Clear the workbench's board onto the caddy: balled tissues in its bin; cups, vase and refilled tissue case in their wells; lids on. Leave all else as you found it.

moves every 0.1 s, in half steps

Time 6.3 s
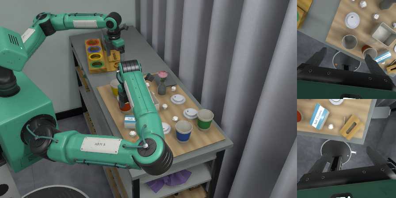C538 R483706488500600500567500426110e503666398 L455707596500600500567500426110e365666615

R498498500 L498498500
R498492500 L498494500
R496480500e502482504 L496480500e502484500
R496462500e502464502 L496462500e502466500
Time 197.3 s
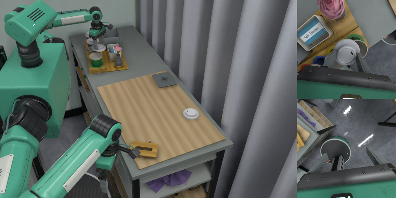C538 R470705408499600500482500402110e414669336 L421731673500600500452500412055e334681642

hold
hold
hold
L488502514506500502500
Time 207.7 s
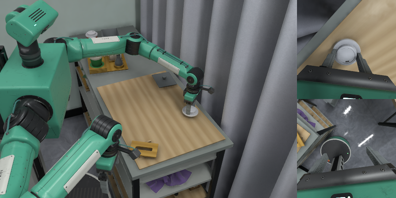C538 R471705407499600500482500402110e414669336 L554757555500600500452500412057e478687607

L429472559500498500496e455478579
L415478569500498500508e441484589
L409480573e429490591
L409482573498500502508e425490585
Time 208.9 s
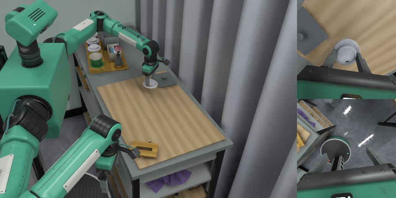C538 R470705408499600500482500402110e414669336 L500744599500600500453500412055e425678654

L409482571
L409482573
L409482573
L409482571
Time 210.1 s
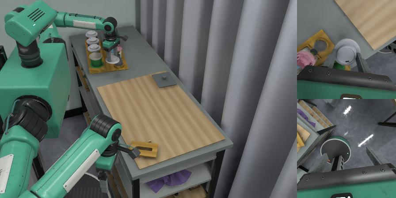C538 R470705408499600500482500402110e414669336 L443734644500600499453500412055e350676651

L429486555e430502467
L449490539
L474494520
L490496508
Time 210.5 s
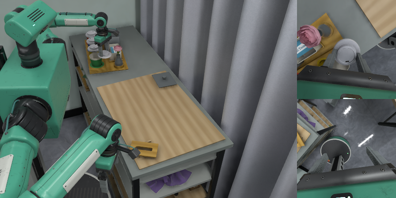C538 R470705408499600500482500402110e414669336 L432731653500600500453500412055e339676646

hold
hold
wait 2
L498498496
L500498496
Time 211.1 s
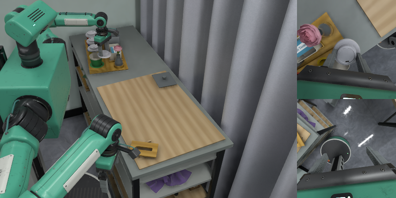C538 R470705408499600500482500402110e414670336 L431731653500600500453500412055e339676646

hold
hold
hold
L482502510504500504500
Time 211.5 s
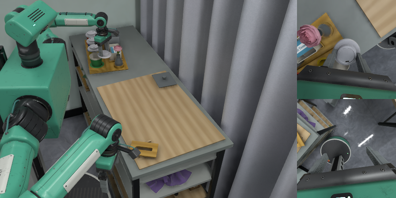C538 R471705408499600500482500402110e414670336 L432731653500600500453500412055e339676646

L466504524508500510500
L447506539512500516500
L437510547514500518500e480488488
L445516539514500516500
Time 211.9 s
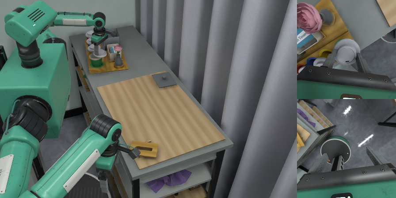C538 R470705408500600500482500402110e414669336 L422733660490599507453501412055e336673644

L464522524510500510500
L482522512
L492520506
L488512508
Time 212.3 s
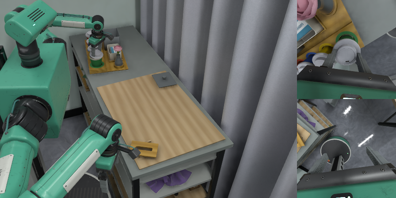C538 R470705408499600500482500402110e414669336 L417738664485598511453503412056e335672643

L480504512498502498508
L482504510490500488508
L490510504484500478508e466524476
L500512500484500478500e472528480
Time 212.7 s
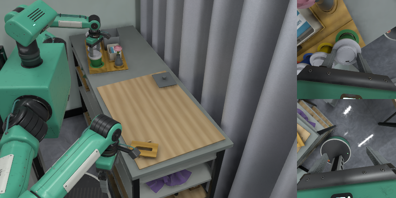C538 R470705408500600500482500402110e414669336 L415740665493600505453501412059e329674639

L504510496490500486508
L504506496494500494500
L500504498498500498500
hold
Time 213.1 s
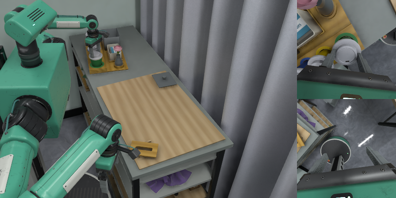C538 R470705407499600500482500402110e414669336 L416741665500600500453500412059e327676638

L498502498500500500508
L498504500
L498510500
L496518498
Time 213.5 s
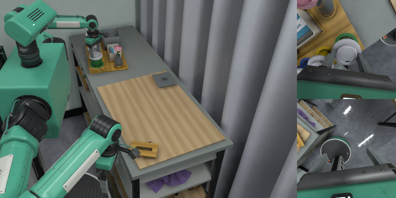C538 R470705407500600500482500402110e414669336 L416741665500600500453500412060e327676638

L496524498
L496528500500500502508
L496530500498500502500
hold
hold
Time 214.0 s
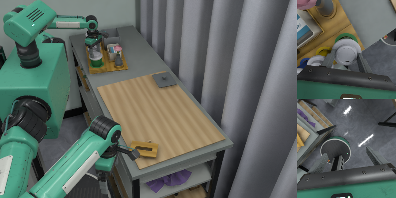C538 R470705407500600500482500402110e414669336 L416741665501600501453501412060e328676638

L496522502
L496514502
L496506500
L496500500500500500514
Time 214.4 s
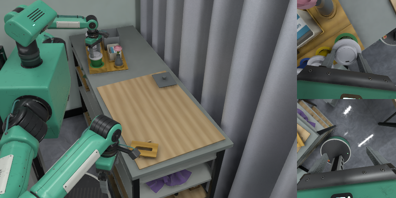C538 R470705407499600500482500402110e414669336 L416741665500600500453500412060e327676638

L496498500
L498494498e500504500
L502478494e502502502
L508462484e504498504
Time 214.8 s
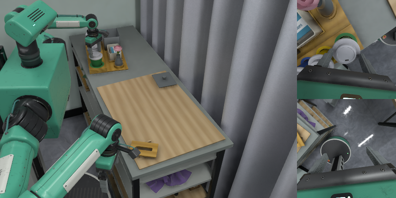C538 R470705408500600500482500402110e414669336 L416738664500600500453500412074e327676637

L525460460500498500500e512496510
L539470435500496500528e524498518
L551486415500494500500e536500526
L557498407500494500500e548500533
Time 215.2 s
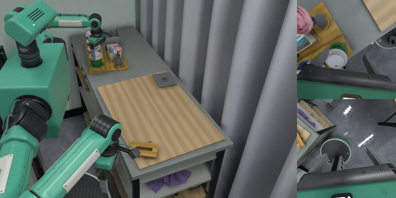C538 R470705408499600500482500402110e414669336 L425733650500600500456500410102e331675640

L559506405500494500500e557500539
L557506403498494500500e565500539
L555506403498494500500e575502541
L555506403500494500500e585500543
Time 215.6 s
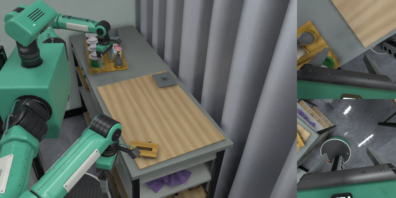C538 R470705408499600500482500402110e414669336 L437735630499600500460500409102e345676649

L555506403500496500500e597500543
L553506403498496500500e608502537
L551506401498494500500
L551506399500494500500
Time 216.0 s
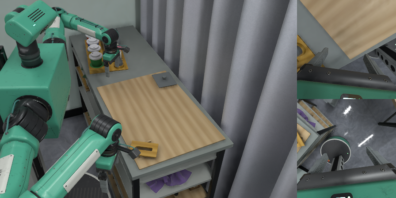C538 R470705408500600500482500402110e414669336 L449736609499600501463500407102e368676657

L551506399500494500500
L549506399498494500500
L547506401498494498500
L545506399500494498500e648502486
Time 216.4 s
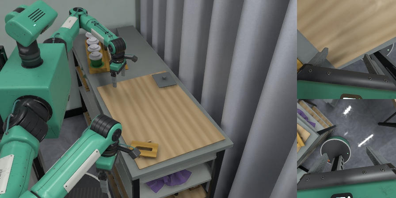C538 R471705408499600500482500402110e414670336 L459738591499600501467500406102e398677659

L545506397500494500500e652500474
L545506397498494500500
L541506397498494500500
L539506397500494500500
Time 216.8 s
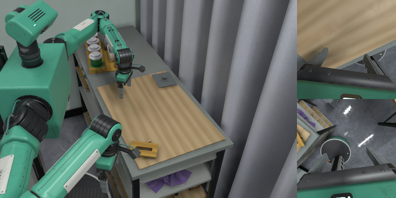C538 R471705407499600500482500402110e414669336 L469739569499600501471500404102e429678652

L537506394500494500500
L537506394e619502424
L535506394498496498500
L535506394500494498500
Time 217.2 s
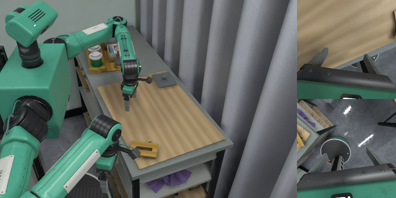C538 R471705407499600500482500402110e414670336 L478741544499600501475501403102e456679635

L533506394500494500500
L533506394498494500500
L531506396498494500500
L529506396500494500500e563508401
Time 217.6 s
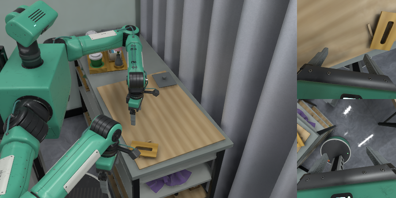C538 R471705407499600500482500402110e414670336 L485742524498600501479501402102e474682615

L529506394500494498500e557502397
L529506394500494498500e549504395
L529506396e541508395
L529504400498496500500e531510402
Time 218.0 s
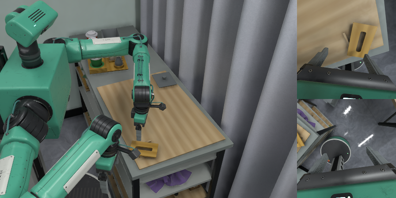C538 R470705407499600500482500402110e414670336 L493744498498600502483501401102e485683592

L523504420498496498500e521510422
L515502444498496498500e513506444
L506502472
hold
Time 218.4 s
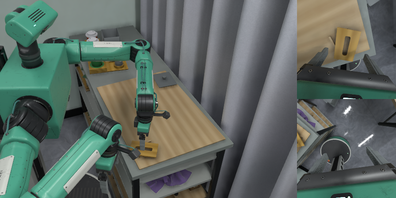C538 R470705407499600500482500402110e414669336 L496745487498600501486501401102e488684579

hold
hold
hold
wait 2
L498498504
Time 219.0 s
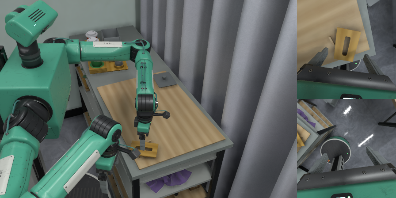C538 R470705407499600500482500402110e414669336 L496745488498600501485501401102e488684579

hold
hold
hold
L494518504500500498500
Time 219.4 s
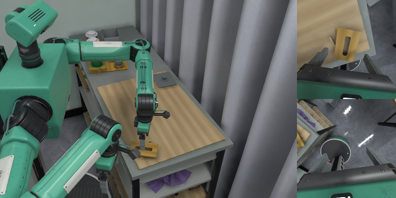C538 R470705407499600500482500402110e414669336 L496745488498600501486501401102e488684580

L492540504
L492556504498502498500
L496560504
L496552504
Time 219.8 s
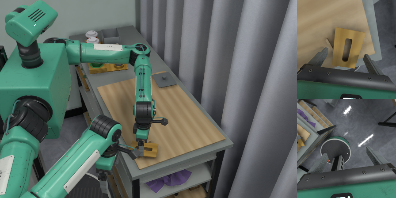C538 R471705407499600500482500402110e414669336 L495757488499600500485500401102e487690580

L498536502500500498500
L498516500
hold
L498498502
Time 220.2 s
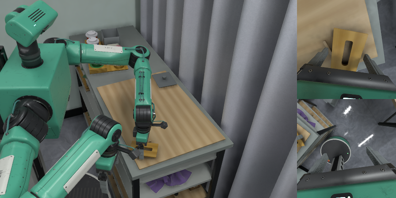C538 R470705407499600500482500402110e414669336 L495761488500600500485500401102e487693580

L498498502500500500477
hold
hold
hold
L498494502
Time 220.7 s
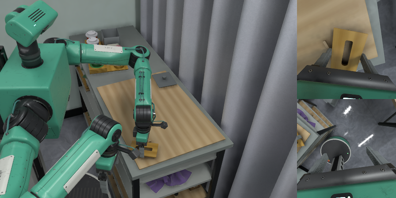C538 R471705407499600500482500402110e414669336 L495761488500600501485501401082e487693580

L498478504500500500496e502484506
L496460512e502474512
L490456534500506500500e498472532
L481462560500510500500e489474558
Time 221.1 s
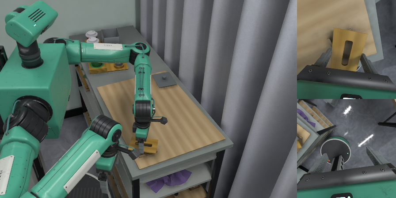C538 R470705407499600500482500402110e414670336 L494754491500600501483501401081e487689583

L475468586500514500500
L469474604500516500500
L467480610500516500500
L465480610500516502500
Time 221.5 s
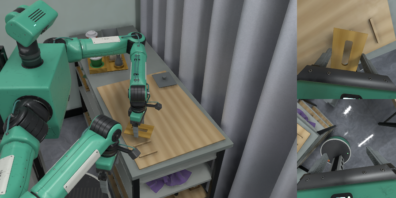C538 R470705407499600500482500402110e414669336 L488749511501600500472500404081e480685603

L465480610500518502500e443478603
L465480610500518500500
L467480610502518500500
L465480610502518500500
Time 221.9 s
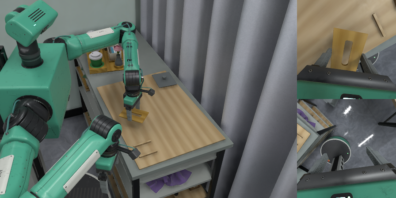C538 R470705407499600500482500402110e414669336 L481745534501600500460500408081e466680625

L465480610500518500500
L465480610500516500500
L465478610502516502500
L463478608502518502500e383482574
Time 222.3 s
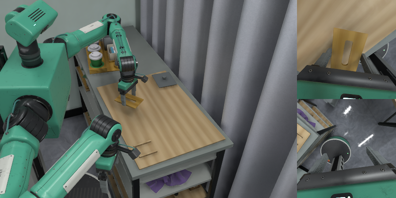C538 R470705407499600500482500402110e414669336 L473741557500600500449500414081e443678645

L461480605502518500500e375484566
L461480605500518500500e365492558
L461480607500518500500e359496546
L461480607502516500500
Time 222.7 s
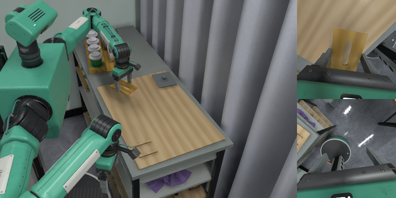C538 R470705407499600500482500402110e414669336 L465737579500600499437500422081e414676657

L459480605502516500500
L457480605502518500500
L457480605502518500500
L457478605502518500500e374508490
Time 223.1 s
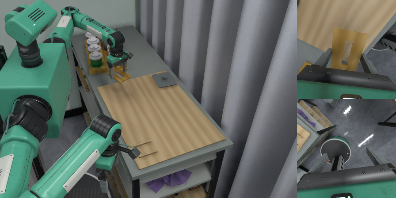C538 R470705408499600500482500402110e414669336 L456733602500600500428500430081e383676659

L457480603500518500500e382512482
L455480603500518500500e394514477
L455480603502518500500e402512475
L453480603502518500500e418510471
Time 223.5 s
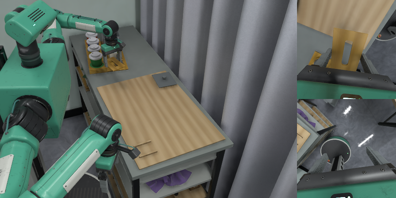C538 R470705408500600500482500402110e414669336 L448729621500600499421500439081e359678655

L453478603502518500500e428506471
L453480603502518500500e438504473
L451482601502518502500e444506475
L451480601502518502500e454508477
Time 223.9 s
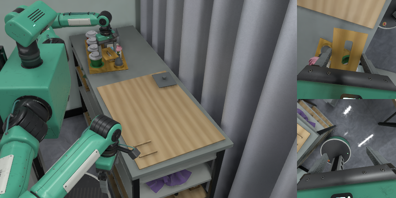C538 R470705408499600500482500402110e414670336 L437725645500600500412500452081e345680649

L451484601502516500500e464500480
L449496601500516500500e468500482
L451508601500518500500e476504486
L451522599502518500500e482506488
